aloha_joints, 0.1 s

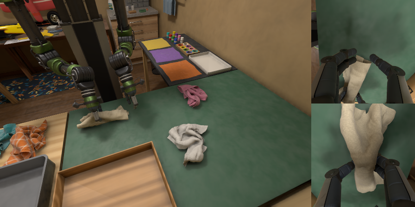R joints -35 -5 105 -23 -67 -142, 436 -23 38, 0 0 -100, -100 0 0, 9, tips 0 -14 143, 12 11 145, -12 13 146. L joints -15 -14 118 -18 -68 -152, 428 163 68, 0 0 -100, 98 20 0, 30, tips 0 24 146, 12 -23 146, -12 -23 147. Torso joints 658. Base. Camera 993 123 600, -69 21 -70, 32 95 -4
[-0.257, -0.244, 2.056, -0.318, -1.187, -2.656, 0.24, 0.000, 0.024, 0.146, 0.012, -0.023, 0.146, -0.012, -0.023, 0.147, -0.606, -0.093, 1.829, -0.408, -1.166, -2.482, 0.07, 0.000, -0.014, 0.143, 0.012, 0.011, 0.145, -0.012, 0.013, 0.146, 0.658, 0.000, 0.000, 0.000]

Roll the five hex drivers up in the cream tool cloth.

[-0.256, -0.242, 2.055, -0.317, -1.188, -2.658, 0.24, 0.000, 0.024, 0.145, 0.012, -0.023, 0.146, -0.012, -0.023, 0.147, -0.602, -0.092, 1.833, -0.405, -1.168, -2.486, 0.00, 0.000, -0.004, 0.140, 0.012, 0.003, 0.142, -0.012, 0.003, 0.142, 0.658, 0.000, 0.000, 0.000]
